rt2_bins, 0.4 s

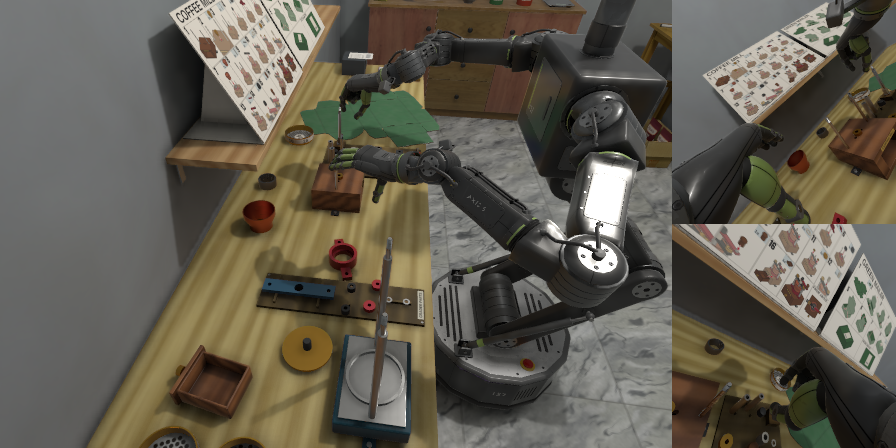R 568 -126 222, 28 -14 -95, 90 -31 31, 16, tips 15 25 125, 15 68 126, 6 43 74, -10 40 66, -21 39 60. L 512 213 219, 44 -24 -87, -77 41 -50, 96, tips 15 12 123, 21 -106 124, 4 -106 125, -13 -107 122, -28 -104 102. Base. Camera 455 977 760, 11 -74 -66, -99 -14 0

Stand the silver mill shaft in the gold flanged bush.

0 151 60 128 143 164 158 221 128 129 128 128 127 128 128 128 128 128 128 128 128 128 128 128 128 128 128 128 128 0 128 128 128 128 128 128 128 128 128 128 128 128 128 128 128 128 128 128
